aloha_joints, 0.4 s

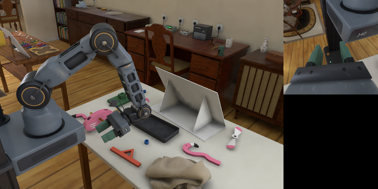R joints 34 49 113 -17 88 -14, 217 -172 958, -91 26 -32, 23 96 13, 50. Torso joints 585. Base. Camera -226 -827 1556, 63 62 -47, 70 -71 1
[0.596, 0.851, 1.980, -0.297, 1.536, -0.237, 0.53, 0.585, 0.000, 0.000, 0.000]

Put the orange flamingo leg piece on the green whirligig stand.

[0.446, 0.843, 2.047, -0.433, 1.405, -0.269, 0.53, 0.585, 0.000, 0.000, 0.000]
